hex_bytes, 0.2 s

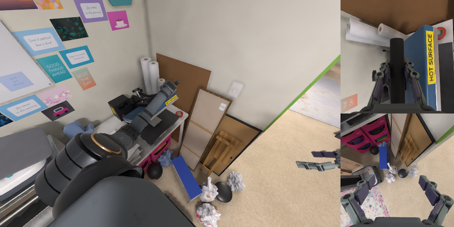R 557 469 188, -25 87 43, 92 7 38, 106. L -48 496 698, -18 64 75, 55 70 -46, 30. Camera 873, 0 72 69, 100 0 0

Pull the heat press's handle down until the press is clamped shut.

8018008018008008000017D0A00860939802899FF7
